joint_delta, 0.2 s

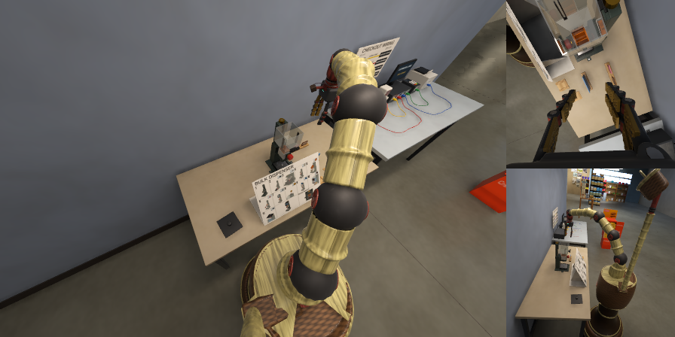R joints 32 34 13 57 2 75 67, 665 -382 1143, 3 1 -100, 99 -16 3, 62. Torso joints 240. Base. Camera 49 165 1722, 55 -17 -82, -29 -96 0

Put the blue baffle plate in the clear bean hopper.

R531506529523501434407500 B500500500
